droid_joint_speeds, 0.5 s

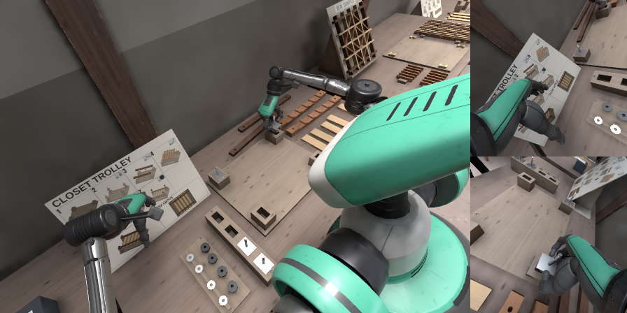R joints 109 44 -92 57 122 -94 -69, 591 -280 101, -21 -15 -97, 2 99 -16, 20, tips 17 22 107, 17 70 108, 7 45 63, -10 43 56, -22 42 51. L joints -24 95 60 106 107 -72 -13, 509 351 219, 0 1 -100, -82 57 0, 96, tips 15 12 123, 21 -106 124, 4 -106 125, -13 -107 122, -28 -104 102. Torso joints 136. Base. Camera 106 337 758, 54 -41 -73, -69 -72 -10

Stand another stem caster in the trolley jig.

[-0.04, 0.00, 0.00, 0.01, -0.01, 0.03, -0.01, 0.95, 0.000, 0.000, 0.000, 0.000, 0.000, 0.000, 0.000, 0.000, 0.000, 0.000, 0.000, 0.000, 0.000, 0.000, 0.000, 0.00, 0.00, 0.00, 0.00, 0.00, 0.00, 0.00, 0.00, 0.000, 0.000, 0.000, 0.000, 0.000, 0.000, 0.000, 0.000, 0.000, 0.000, 0.000, 0.000, 0.000, 0.000, 0.000, 0.000, 0.000, 0.000, 0.000]
